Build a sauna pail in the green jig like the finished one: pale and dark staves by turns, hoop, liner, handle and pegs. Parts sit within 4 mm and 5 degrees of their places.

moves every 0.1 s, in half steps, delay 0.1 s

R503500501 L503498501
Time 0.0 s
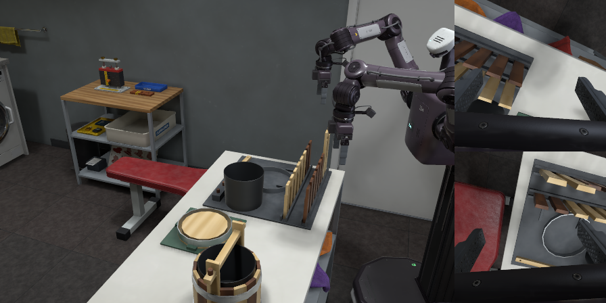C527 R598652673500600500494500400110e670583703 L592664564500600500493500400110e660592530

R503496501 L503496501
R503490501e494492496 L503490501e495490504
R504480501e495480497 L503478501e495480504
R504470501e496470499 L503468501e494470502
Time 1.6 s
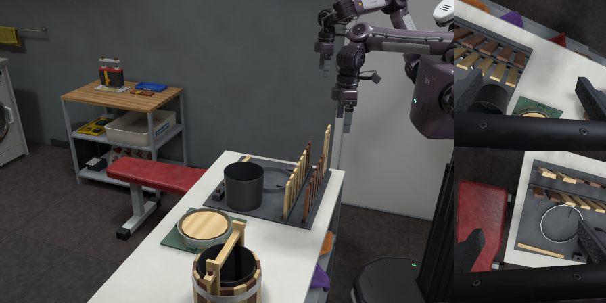C527 R598621673500600500494500400110e670554702 L592633564500600500493500400110e660562531

R503458501e494460496 L503458501e496460506
R503460501e494462496 L503460501e495460504
R504460501e494462496 L503458501e495460504
R504460501e494462496 L504458501e495460504
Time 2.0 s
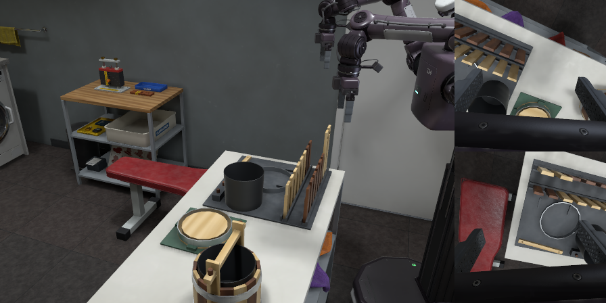C527 R598612673500600500494500400110e670545702 L592624564500600500493500400110e660553531

R503460501e494462496 L504458501e495460504
R503458501e494462496 L503458501e493460504
R503458501e494462496 L503460501e493460504
R503460501e493462498 L503462501e493460504
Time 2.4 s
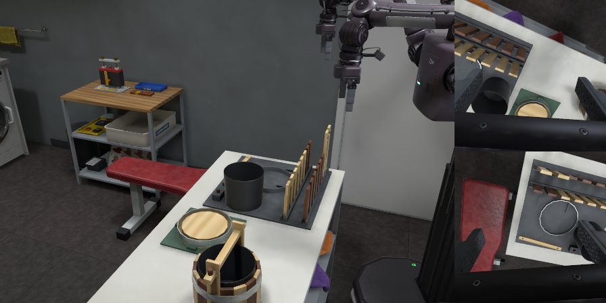C527 R598604673500600500494500400110e670538702 L592616564500600500493500400110e660546531

R504460501e493462498 L503460501e495460504
R504460501e495462497 L504460501e495460504
R503466501e494462500 L504464501e494462502
R503474501e492468503 L503472501e492468501
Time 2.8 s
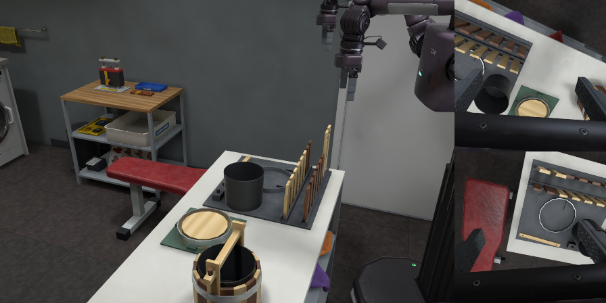C527 R598595673500600500493500400110e670527702 L592607564500600500493500400110e660535530

R504484501e492482501 L503484501e492482503
Re495496497
hold
R503498501 L503496501
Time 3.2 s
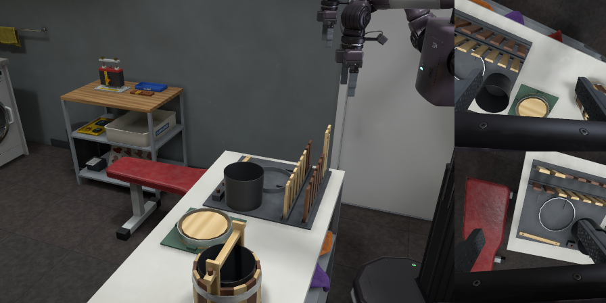C527 R598593673500600500494500400110e670525703 L592605564500600500493500400110e660533530

hold
hold
hold
B500502500
B501504499
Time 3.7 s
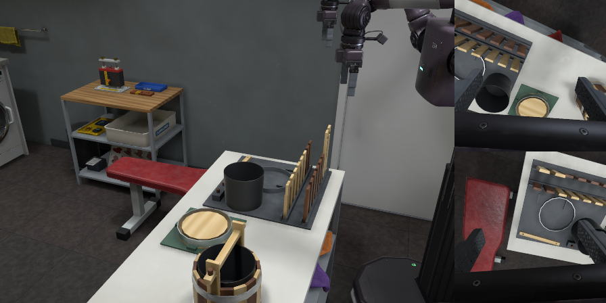C527 R598593673500600500494500400110e670525703 L592605564500600500493500400110e660533530

B501507498
B502511497
B502514497
B502516497
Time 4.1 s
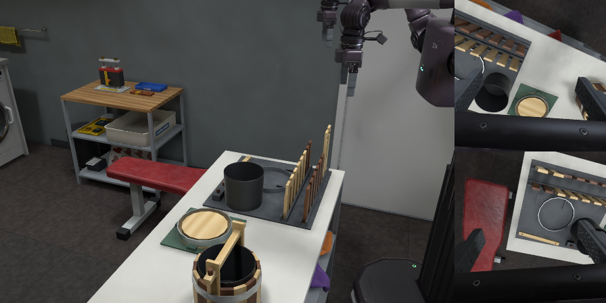C527 R597593671500600500493500400110e669525700 L591605562500600500493500400110e659533527

B503519496
B503522495
B504524494
B504527494
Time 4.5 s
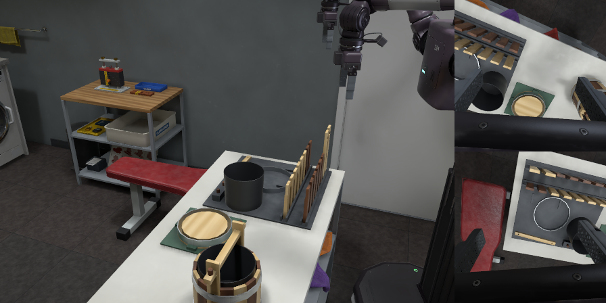C527 R596593664500600500492500400110e669525693 L589605555500600500492500400110e656533520

B505530493
B505533493
B505535492
B505537492
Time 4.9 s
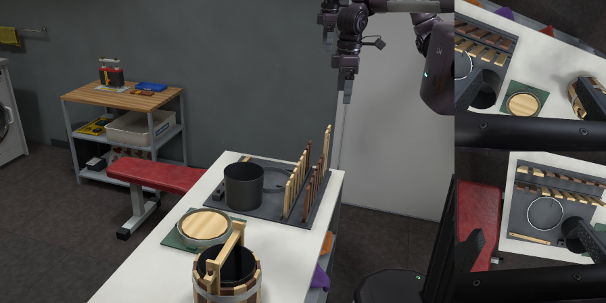C527 R594593654500600500490500401110e667525681 L584605545500600500489500401110e651533508

B506539491
B507542491
B507544490
B507546489
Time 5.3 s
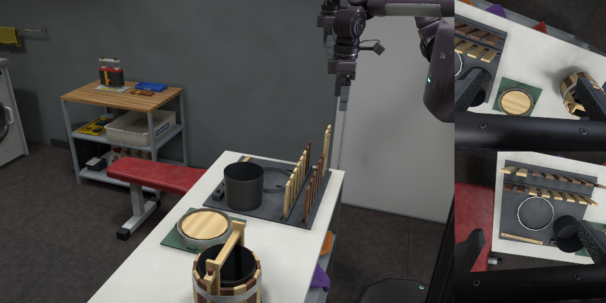C527 R591593638500600500487500401110e664525660 L578605529500600500486500401110e642533489

B507548489
B508550489
B508552488
B508553488
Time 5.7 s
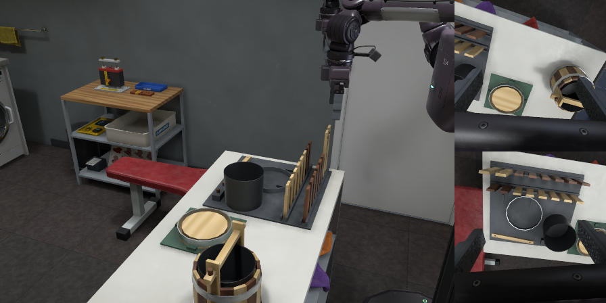C527 R587593623500600500484500401110e662525646 L570605515500600500483500401110e635533475

B508555488
B509557487
B509558487
B509558487
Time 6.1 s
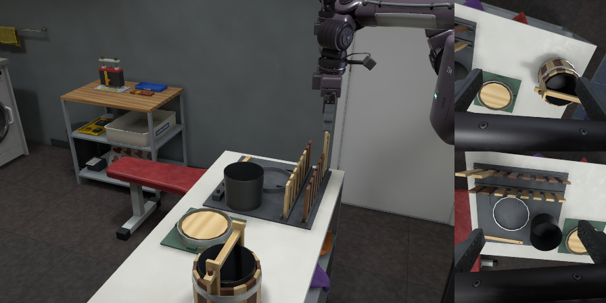C527 R581593602500600500479500402110e656525618 L560605494500600500479500402110e621533448

B510559486
B510561486
B510562486
B510562486
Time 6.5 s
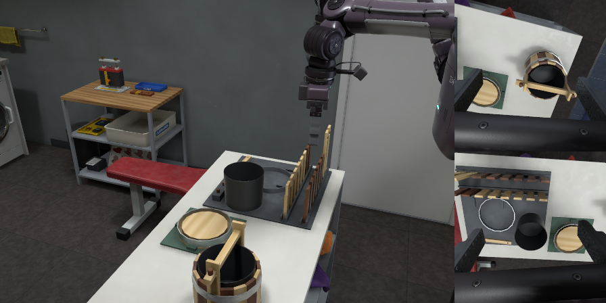C527 R575593584500600500476500403110e651525600 L550605477500600500476500403110e610533432

B510563486
B510564486
B510564486
B510563485
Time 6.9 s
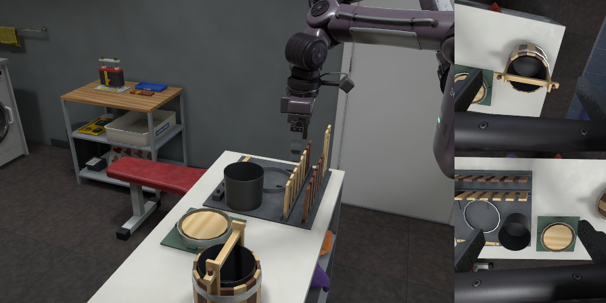C527 R567593562500600500472500404110e643525575 L537605457500600500471500404110e596533409

B510563485
B510564486
B510563486
B510563486
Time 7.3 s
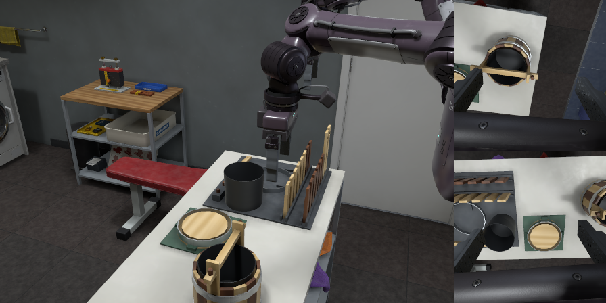C527 R556593539500600500467500406110e632525545 L521605435500600500467500406110e576533381

B510562486
B509562486
B509561486
B509560486
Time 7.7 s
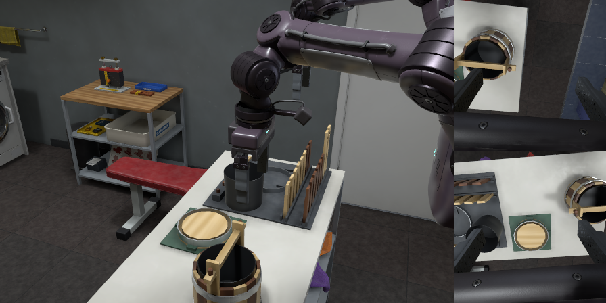C527 R546593518500600500463500407110e623525521 L507605416500600500463500407110e559533360

B510559487
B510558487
B509556487
B508555487
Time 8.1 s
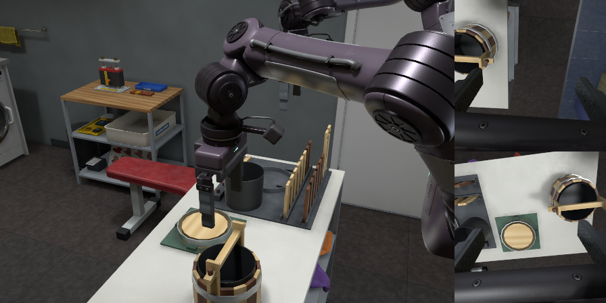C527 R538593502500600500459500409110e615525505 L494605401500600500459500409110e546533346

B508553488
B508552488
B508550489
B508548489
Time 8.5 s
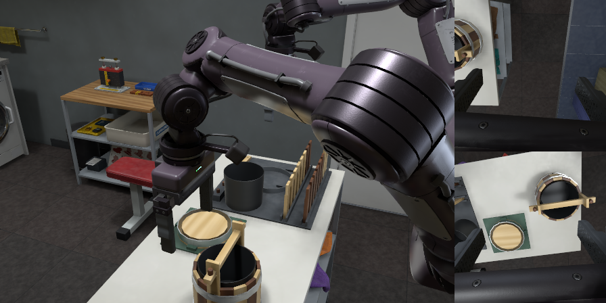C527 R527593483500600500455500410110e603525481 L479605385500600500455500411110e527533325

B507546490
B506544490
B506542490
B506540491
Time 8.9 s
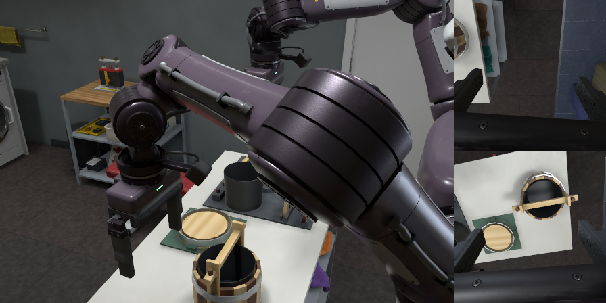C527 R518593471500600500453500412110e596525469 L468605374500600500453500412110e517533315

B506538492
B506535492
B505532492
B504530493
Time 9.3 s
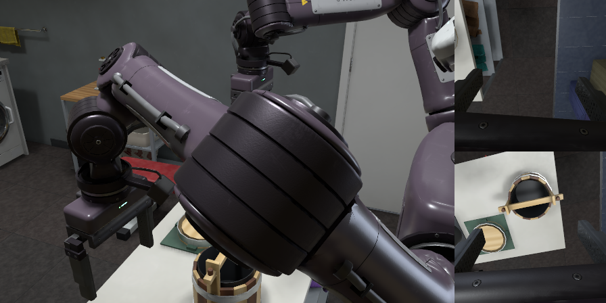C527 R510593458500600500450500413110e587525453 L457605363500600500450500413110e502533302

B504527494
B504524495
B503522495
B503520495
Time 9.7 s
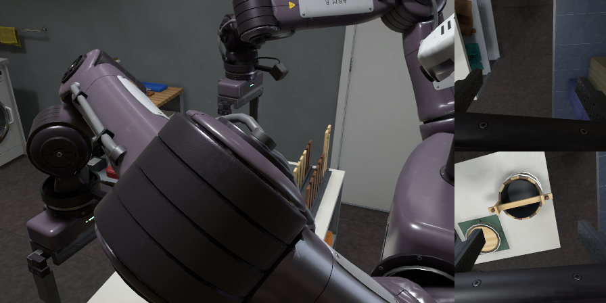C527 R505593452500600500449500414110e583525446 L450605357500600500449500414110e496533296

B503516496
B502513497
B501510498
B501508498
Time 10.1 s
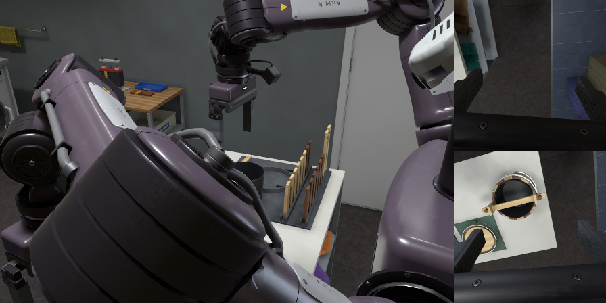C527 R501593447500600500448500415110e579525440 L445605353500600500448500415110e490533291

B501505499
hold
hold
hold
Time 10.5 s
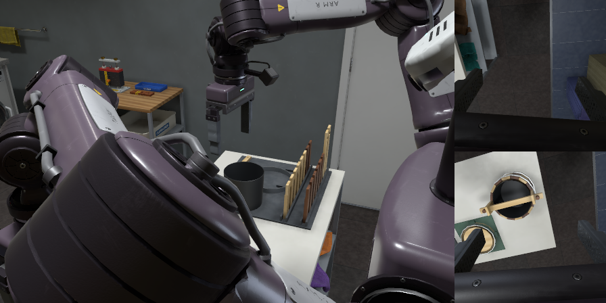C527 R500593445500600500448500415110e578525438 L444605351500600500447500415110e489533290

hold
B501502499
B504505496
B507508494
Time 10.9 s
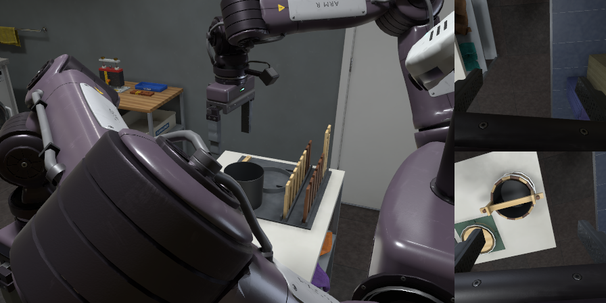C527 R500593446500600500447500415110e577525438 L444605352500600500447500415110e487533290

B510511492
B512515489
B515518486
B518521484
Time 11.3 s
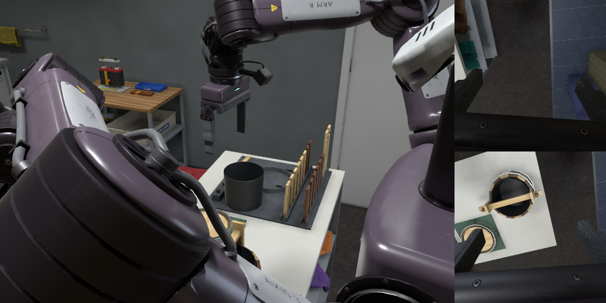C527 R496593446500600500445500417110e572525435 L437605354500600500445500417110e478533291

B520524482
B522527480
B525529478
B528532476
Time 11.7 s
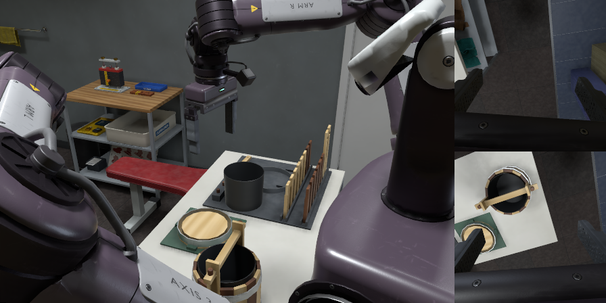C527 R490593446500600500441500419110e566525432 L426605357500600500441500419110e465533292

B530535474
B532538471
B534539469
B536542468
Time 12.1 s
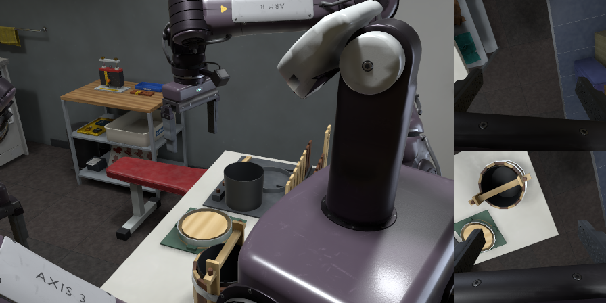C527 R479593447500600500435500424110e554525428 L408605364500600500434500424110e442533296

B538544467
B540546465
B542547464
B543549463
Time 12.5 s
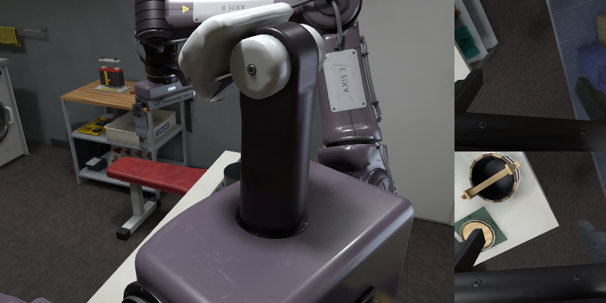C527 R465593450500600500427500431110e538525423 L387605374500600500427500432110e413533303

B545551461
B546552460
B547552459
B547553458
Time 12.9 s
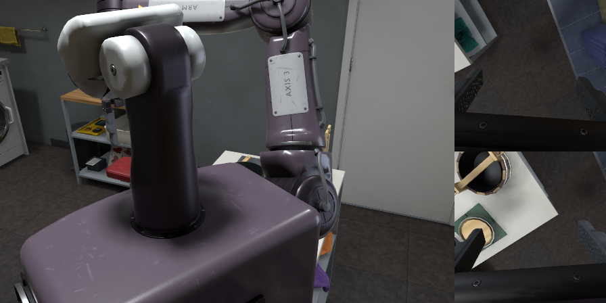C527 R450593455500600500420500441110e519525419 L362605389500600500419500441110e380533315

B548555458
B549555458
B549555457
B549556457
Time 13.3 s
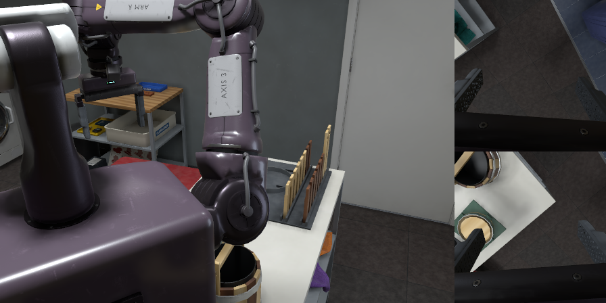C527 R434593462500600500413500452110e498525418 L339605408500600500412500452110e347533333

B549556457
B549556457
B549555457
B549555458
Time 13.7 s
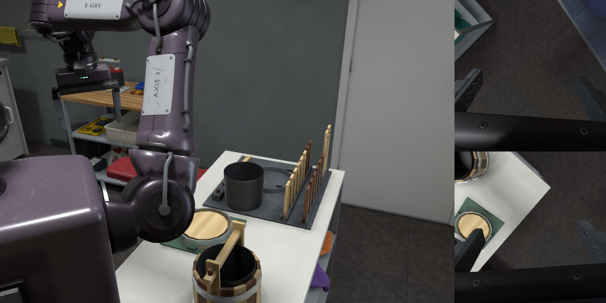C527 R419593472500600500407500464110e476525420 L317605431500600500407500464110e316533355

B548554459
B547553459
B546552460
B545551461
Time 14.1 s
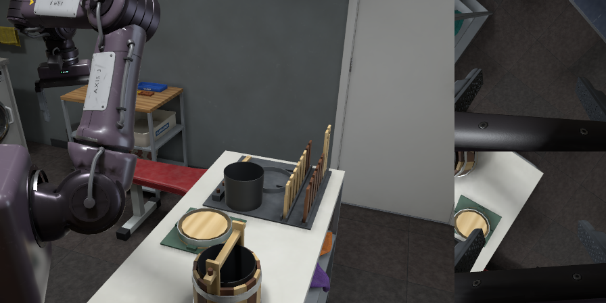C527 R405593484500600500403500476110e456525424 L299605456500600500403500476110e288533381

B543549462
B541547463
B540546464
B539544466
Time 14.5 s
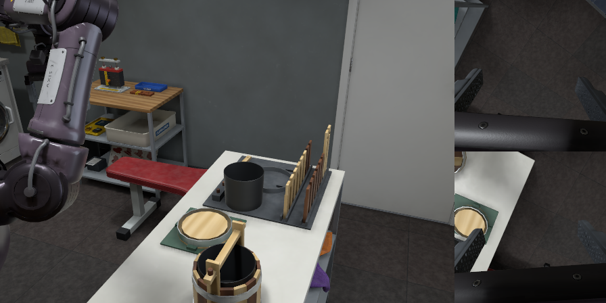C527 R394593497500600500401500489110e434525432 L285605483500600500401500489110e262533414

B537543468
B535541469
B533538471
B530535473
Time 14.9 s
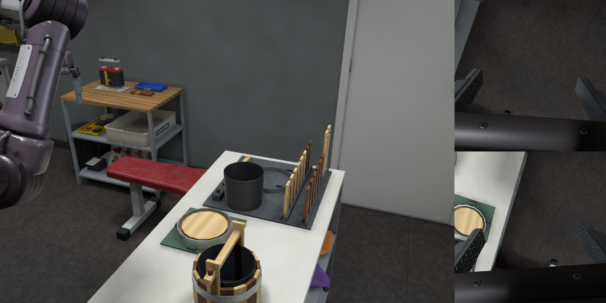C527 R387593507500600500400500498110e423525437 L277605503500600500400500498110e250533432

B528532475
B526530477
B523527480
B520525482
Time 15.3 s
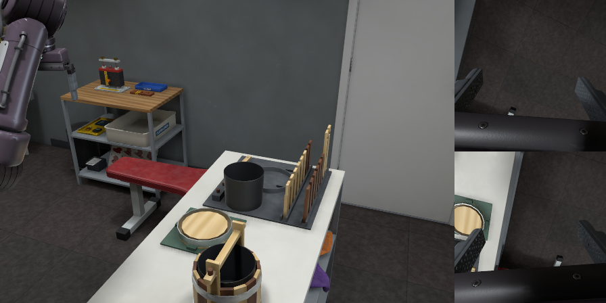C527 R381593517500600500400500506110e410525445 L272605522500600500400500507110e237533456

B518522484
B516518486
B513515488
B510512491
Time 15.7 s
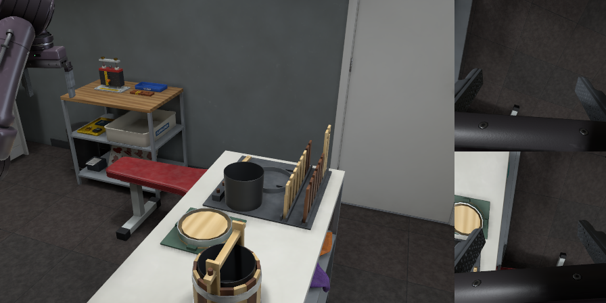C527 R377593522500600500401500511110e404525449 L269605533500600500401500511110e232533467

B507509493
B504506496
hold
hold
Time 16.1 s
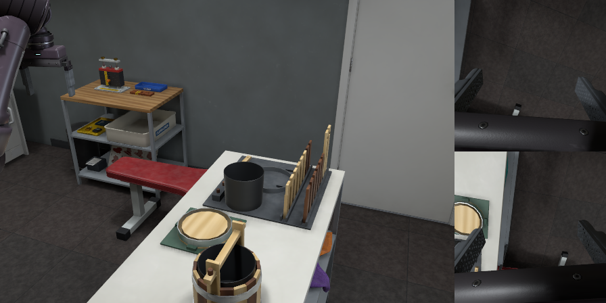C527 R377593525500600500401500513110e403525450 L268605537500600500401500513110e230533471

hold
hold
hold
hold
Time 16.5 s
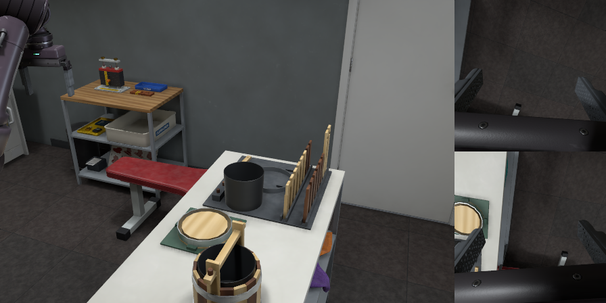C527 R377593524500600500401500513110e402525450 L268605537500600500401500513110e230533471

hold
hold
hold
hold
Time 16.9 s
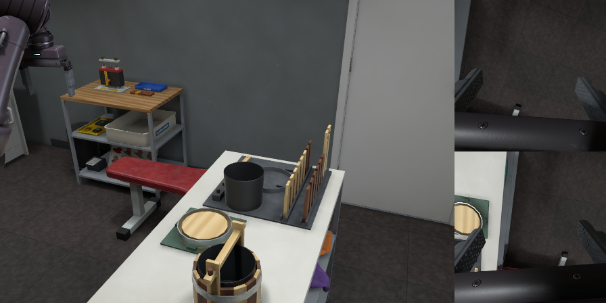C527 R377593524500600500401500513110e402525450 L268605537500600500401500513110e230533471

B501501498
B502504494
B504508490
B506512486
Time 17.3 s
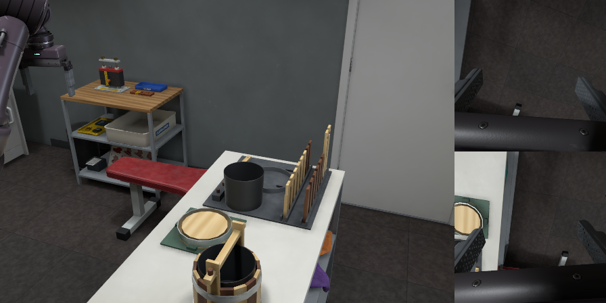C527 R378593524500600500401500514110e401525450 L269605538500600500401500514110e230533474

B508515481
B509518476
B511521472
B513525469
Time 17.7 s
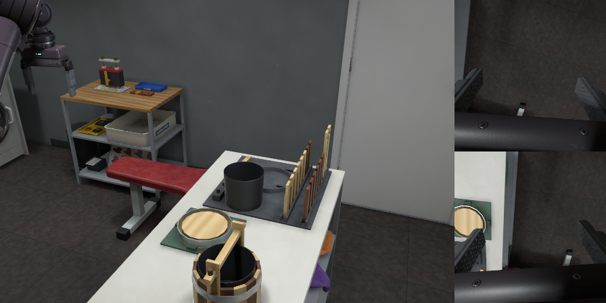C527 R378593525500600500402500519110e398525450 L270605545500600500402500519110e228533481

B515528465
B516530461
B518533457
B520536453
